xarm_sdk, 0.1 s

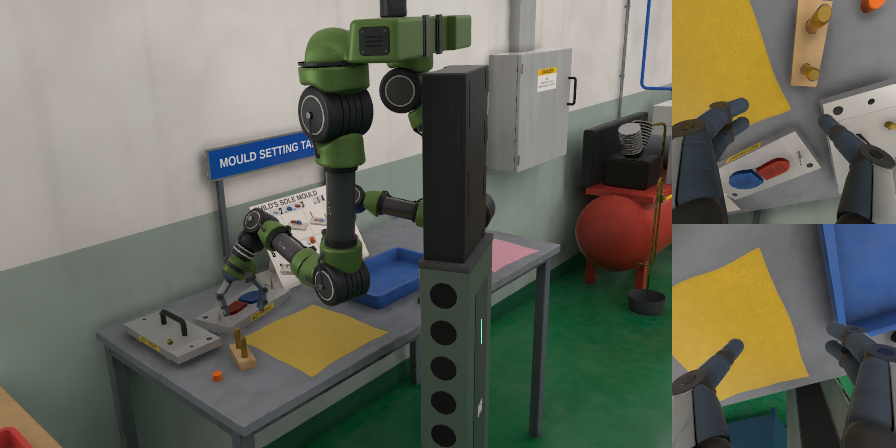R 280 -155 126, 0 0 -100, -57 -82 0, 91, tips 0 -55 145, 12 53 146, -12 54 146. L 440 108 115, 0 0 -100, 69 72 0, 77, tips 0 47 145, 12 -46 146, -12 -47 146. Base. Camera -490 1416 833, 42 -86 -30, -90 -42 -5
right.set_servo_cartesian([280.5, -154.6, 125.7, 179.9, 0.0, -34.8])
right.set_gripper_position(615)
right.move_thumb(0.0, -54.5, 145.2)
right.move_index(11.5, 53.5, 146.3)
right.move_middle(-11.5, 54.1, 146.5)
left.set_servo_cartesian([440.1, 107.7, 115.4, -179.9, 0.2, 136.3])
left.set_gripper_position(516)
left.move_thumb(0.0, 47.2, 145.1)
left.move_index(11.5, -46.1, 146.4)
left.move_middle(-11.5, -46.7, 146.4)
base.move(0.0, 0.0, 0.0)

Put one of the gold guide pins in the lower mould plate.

right.set_servo_cartesian([280.4, -154.6, 125.7, 179.9, -0.1, -34.8])
right.set_gripper_position(617)
right.move_thumb(0.0, -54.7, 145.2)
right.move_index(11.5, 54.7, 146.2)
right.move_middle(-11.5, 53.9, 146.5)
left.set_servo_cartesian([407.6, 166.1, 121.9, -179.9, -0.1, 151.1])
left.set_gripper_position(517)
left.move_thumb(0.0, 47.5, 145.1)
left.move_index(11.5, -46.4, 146.3)
